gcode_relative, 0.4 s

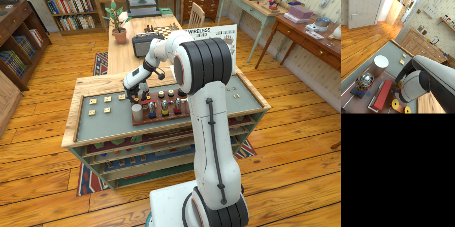R 630 173 62, -1 0 -100, 2 100 0, 7, tips 23 46 176, 23 87 178, 9 62 106, -14 57 94, -30 56 85. Base. Camera 15 140 673, 62 -14 -77, -23 -97 0

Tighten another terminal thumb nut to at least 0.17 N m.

G91 G1 X23.4 Y2.9 Z-0.3 A0.0 B0.0 C0.0 S8.8
M100 (base) 0.0 0.1 0.0
